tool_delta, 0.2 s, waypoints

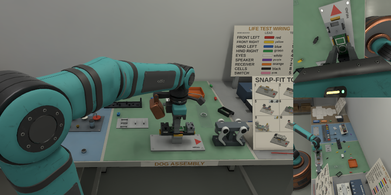R 121 530 711, 0 100 0, 3 0 -100, 32. Camera 616, 0 48 87, 100 0 0

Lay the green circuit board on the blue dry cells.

R501499500500500500514
